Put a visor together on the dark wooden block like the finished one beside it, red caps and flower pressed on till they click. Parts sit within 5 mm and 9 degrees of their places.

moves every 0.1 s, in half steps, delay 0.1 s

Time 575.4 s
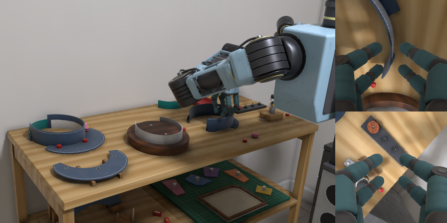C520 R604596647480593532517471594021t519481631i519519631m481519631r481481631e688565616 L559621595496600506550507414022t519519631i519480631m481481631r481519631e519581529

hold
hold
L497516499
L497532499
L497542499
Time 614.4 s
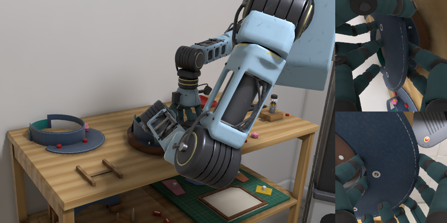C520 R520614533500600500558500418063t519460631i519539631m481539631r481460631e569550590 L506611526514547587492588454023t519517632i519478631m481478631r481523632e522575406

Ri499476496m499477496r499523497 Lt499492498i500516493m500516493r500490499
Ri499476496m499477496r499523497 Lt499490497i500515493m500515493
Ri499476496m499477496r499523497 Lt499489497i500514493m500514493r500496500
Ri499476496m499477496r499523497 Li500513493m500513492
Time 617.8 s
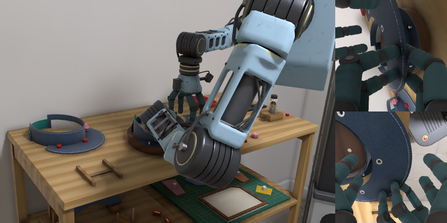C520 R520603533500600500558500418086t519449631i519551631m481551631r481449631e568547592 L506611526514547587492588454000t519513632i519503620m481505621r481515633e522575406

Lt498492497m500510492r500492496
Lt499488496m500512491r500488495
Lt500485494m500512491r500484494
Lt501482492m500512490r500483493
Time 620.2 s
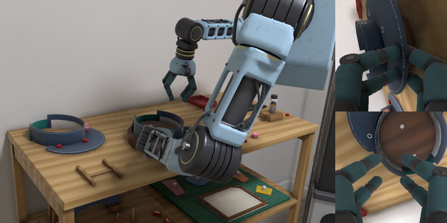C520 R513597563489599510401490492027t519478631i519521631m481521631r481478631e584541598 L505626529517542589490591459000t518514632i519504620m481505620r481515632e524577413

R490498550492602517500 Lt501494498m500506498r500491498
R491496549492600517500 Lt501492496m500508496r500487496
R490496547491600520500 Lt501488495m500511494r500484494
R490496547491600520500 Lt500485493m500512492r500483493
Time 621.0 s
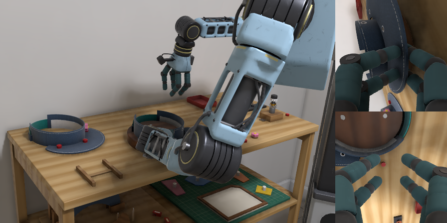C520 R510597579483597515451478585027t519478631i519522631m481521631r481478631e590539599 L505626529517542589490591459000t519514632i519504620m481505621r481516633e524577413

R491496549486598523500
R491496549486598523500
R490496550485598524500
R490498550485598524500
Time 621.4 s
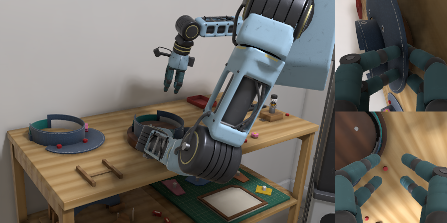C520 R508596588480596518504483598027t519478631i519522631m481522631r481478631e592538599 L505626529517542589489591459000t519514632i519504620m481505621r481516633e524578413

R488498548483598525500
R490498547483598525500
R490496547481598526500
R490496547481598526500e506502498
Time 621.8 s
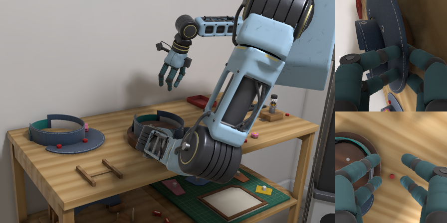C520 R506596596478595520555495583027t519478631i519522631m481522631r481478631e593539599 L505626529517542589490590459000t519514632i519504620m481505621r481516633e524578413

R492496546481594526500
R492498543481588526500
R487496539483584525500e504566469
R487494539483582525500e495628429
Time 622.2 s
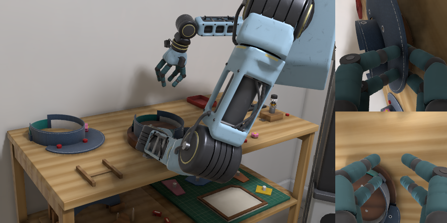C520 R504596603475594522588513546027t519478631i519522631m481522631r481478631e594539598 L505626529517543589489590459000t519514632i519504620m481505621r481516633e524577413

R493498540482580524500e481662398
R503502538484568520500e474642395
R509506528487554513500e474602412
R508504516e479558442
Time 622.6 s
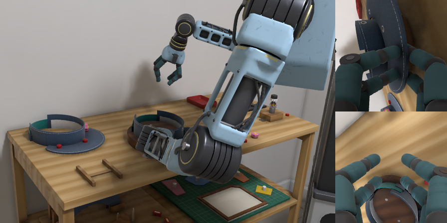C520 R502595609471593524596528507027t519478631i519522631m481522631r481478631e592559587 L505626529517542589490590459000t519514632i519504620m481505621r481516633e524578413

hold
R503500501501506502500
R501498497
hold
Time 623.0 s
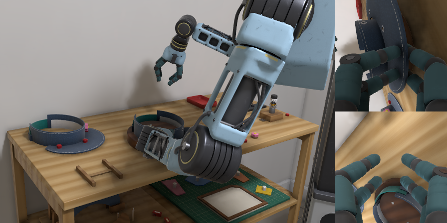C520 R503596611472593525595530496027t519478631i519522631m481522631r481478631e590566580 L505626529517542589489590459000t519514632i519504620m481505621r481516633e524577413

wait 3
L501498497
R502498496 L499498496
hold
hold
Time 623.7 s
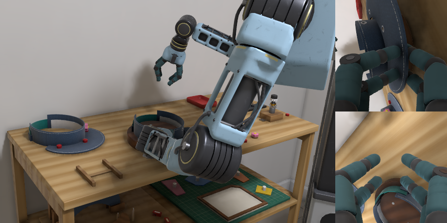C520 R503596611472593525595530496027t519478631i519522631m481522631r481478631e590566579 L505626529517542589489590459000t519514632i519504620m481505621r481516633e524577413

hold
R501498497
L498498501
L498498504
L498500504501500502500
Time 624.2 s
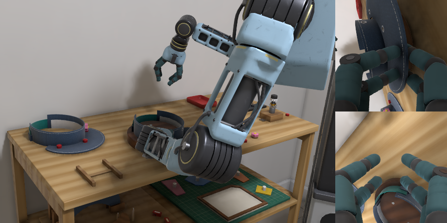C520 R503596611472593525595530496027t519478631i519522631m481522631r481478631e590566579 L505626529517543589490590459000t519514632i519504620m481505621r481516633e524577413

L498502501
L500504500
L501508497
L501510497
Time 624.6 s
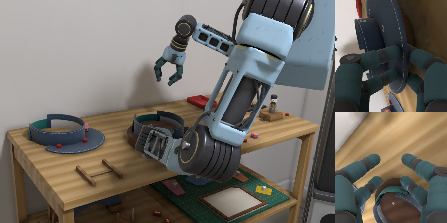C520 R503596611472593525595530496027t519478631i519522631m481522631r481478631e590566579 L504626530517542589489591459000t519514632i519504620m481505621r481516633e524578414

L501512497
L501510497
L502510499
hold
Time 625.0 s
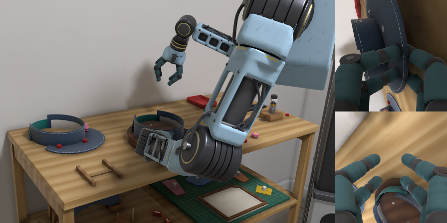C520 R503596611472593525595530496027t519478631i519522631m481522631r481478631e590566579 L504628530517542589489591459000t519514632i519504620m481505621r481516633e525578415

L502504499
Lt499495499m500504496r500492497
Lt499492498m500506494r500488495
Lt499489497m500508493r500486495
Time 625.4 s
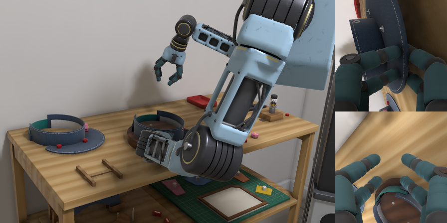C520 R503596611472593525595530496027t519478631i519522631m481522631r481478631e590566579 L504629530517542589489591459000t519515632i519504619m481505620r481516633e525578415

Lt499485495m500510491r500484494
Lt500488496i500507495m500509493r500487495
Lt500496499i500503499m500503498r500496499
L501500497t500502500i500499500m500499501r500502500
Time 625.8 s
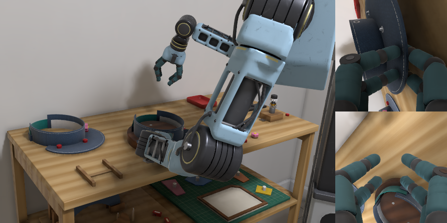C520 R503596611472593525595530496027t519478631i519522631m481522631r481478631e590566579 L504629530517542589489591459000t518514632i519504620m481504620r481515632e525578416

Lt500504500i500497500m500497501r500504500
Lt500505499i500497500m500496501r500504499
hold
Li500497501m500497501r500502500
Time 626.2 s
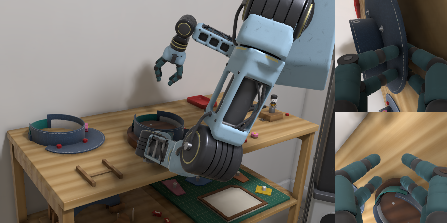C520 R503596611472593525595530496027t519478631i519522631m481522631r481478631e590566579 L504629530517542589489591459001t518518632i519501620m481502621r481519632e525578416

Lm500499500
Li500497502m500498502
Lt500499500i500492507m500492506r500499500
L502500496t500498500i500489508m500488508r500498499
L500500486i500488508m500487508
L496500472t500498499i500490505m500490505r500498499
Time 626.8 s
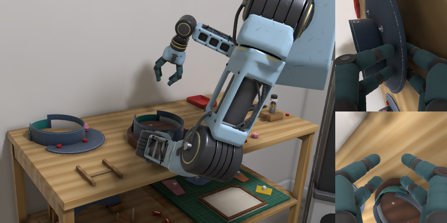C520 R503596611472593525595530496027t519478631i519522631m481522631r481478631e590566579 L504629530517542589489591459008t518519632i519494625m481495626r481519632e525578416

L494498458i500493503m500493503
L493498449
L494498451m500497501
L494498458500500500500
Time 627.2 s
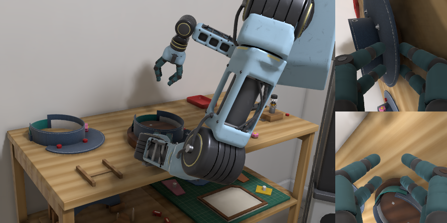C520 R503596611472593525595530496027t519478631i519522631m481522631r481478631e590566579 L503629525517542589489591459016t518517631i519485630m481485631r481518631e526578411

L496498472
hold
Li500499500
hold
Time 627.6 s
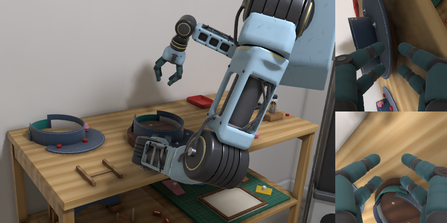C520 R503596611472593525595530496027t519478631i519522631m481522631r481478631e590566579 L502629520517543589489590459017t518517631i519484631m481483631r481518631e526577407

hold
R519502507501500494500e499504496 L501480490t500505500i500495500m500495500r500504500
R538510521503502486500e503512486 L496460479495496496500
R569520541506504477500e506520477 L482450450482484483500
R595530555508506468500e510522472 L467452424468470469500
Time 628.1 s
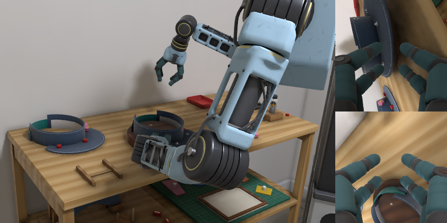C520 R505596612474593526596528496027t519478631i519522631m481522631r481478631e590567579 L502627518517543589490590458023t518520631i519480631m481480631r481520631e526576405

R611534564509506463500e521512481 L454460404457456459500
R611536564511506462500 L449466392452446452500m500499500
R593530554510506467500 L445470390451438453500
R571522540507504474500 L444472388452432455500
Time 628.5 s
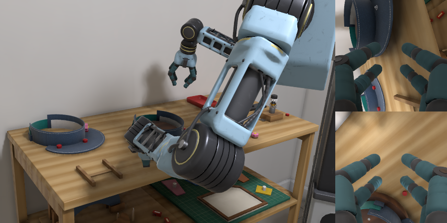C520 R520601621491595530599511494027t519478631i519522631m481522631r481478631e593569575 L495621505509558581515579441027t518522631i519479631m481478631r481522631e521569393

R544512524 L443474387454426458500
L442474385455422465500
L442474385459418470500
L443474387461416473500
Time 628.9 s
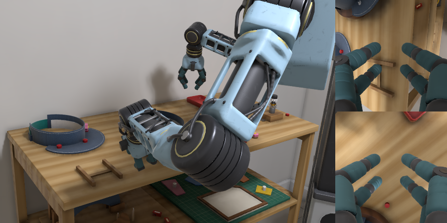C520 R529604626502595532600500492027t519478631i519522631m481522631r481478631e596568576 L486617488497576565554555437027t518522631i519479631m481478631r481522631e520562384

L443474387464412478500
L443476387467410483500
L443476387472408490500
L443476387475408495500
